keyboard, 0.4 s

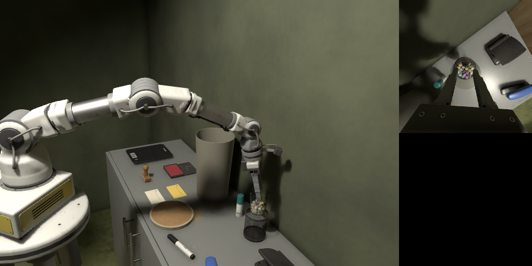R 225 606 931, 24 97 -5, -25 1 -97, 36. Camera 783, 1 38 92, 100 -3 0

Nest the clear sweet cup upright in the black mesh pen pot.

> a1 f54 z5
